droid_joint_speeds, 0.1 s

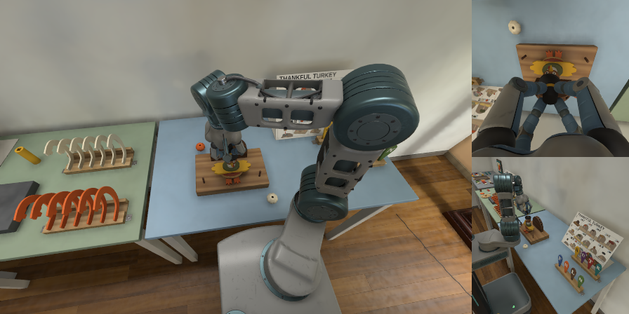R joints 34 -100 -2 112 37 67 -15, 413 126 241, 21 -11 -97, 69 73 6, 26, tips 0 -22 157, 23 0 157, 0 23 157, -23 0 157. Torso joints 579. Base. Head -7 54. Camera 13 153 741, 58 -8 -81, -13 -99 0

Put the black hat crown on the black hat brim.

[0.00, 0.05, 0.00, -0.03, 0.03, 0.02, -0.08, 0.93, 0.000, 0.000, 0.000, 0.000, 0.000, 0.000, 0.000, 0.000, 0.000, 0.000, 0.000, 0.000, 0.000, 0.000, 0.000, 0.00, 0.00, 0.00]
